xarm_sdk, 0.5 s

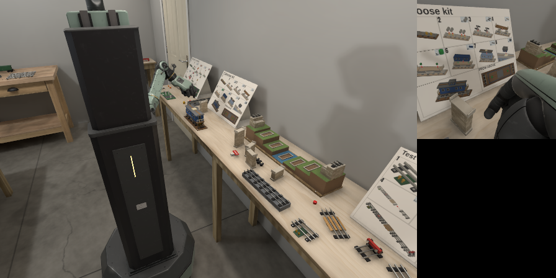R 436 -498 147, 26 -34 -90, -81 -58 -1, 34, tips 19 19 149, 20 90 150, 7 53 90, -13 48 80. Base. Camera -1053 45 692, 79 -36 -50, -42 -91 -1
arm.set_servo_cartesian([435.8, -498.3, 147.0, -179.4, -25.4, -54.6])
arm.set_gripper_position(249)
arm.move_thumb(19.4, 18.7, 148.6)
arm.move_index(19.9, 90.2, 150.1)
arm.move_middle(7.4, 52.7, 89.7)
arm.move_ring(-13.4, 47.8, 79.6)
base.move(0.0, 0.0, 0.0)

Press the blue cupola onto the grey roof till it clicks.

arm.set_servo_cartesian([487.2, -503.5, 115.9, -179.4, -28.2, -74.7])
arm.set_gripper_position(241)
arm.move_thumb(19.5, 20.6, 148.7)
arm.move_index(19.7, 91.0, 150.1)
arm.move_middle(7.2, 52.8, 90.0)
arm.move_ring(-13.4, 47.7, 79.8)
base.move(0.1, 0.0, 0.0)
